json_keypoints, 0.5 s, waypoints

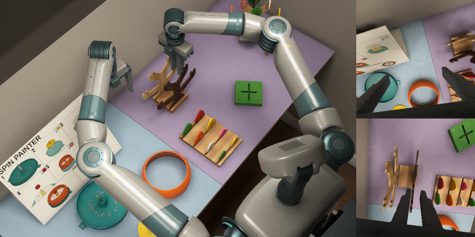R 733 -178 252, -1 0 -100, -99 -12 1, 22. L 750 101 306, -1 0 -100, 0 -100 0, 128. Camera -81 495 1636, 40 -33 -86, -67 -75 -3
{"right": {"points": [734.5, -177.9, 371.6, 753.7, -175.2, 251.4, 712.4, -180.3, 251.9]}, "left": {"points": [750.8, 101.1, 426.4, 749.8, 26.7, 306.7, 749.7, 174.7, 306.2]}}

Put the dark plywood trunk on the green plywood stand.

{"right": {"points": [737.1, -175.2, 263.6, 758.3, -172.4, 143.7, 717.0, -178.3, 143.6]}, "left": {"points": [749.7, 99.7, 427.3, 749.7, 25.6, 307.3, 749.7, 173.6, 307.3]}}
